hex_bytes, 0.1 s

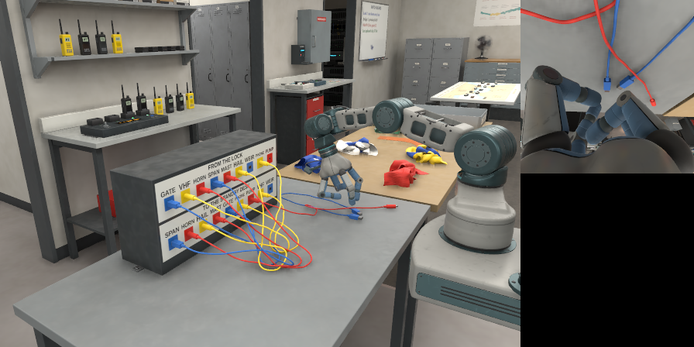R 277 508 1246, 36 91 -21, 91 -30 29, 34, tips 0 -25 127, -23 0 98, 0 29 158, -29 0 157. Base. Camera 571, -1 31 95, 100 2 0

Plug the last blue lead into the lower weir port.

80F7F1830800800800C8F800800800800800800800800800800800800800800800
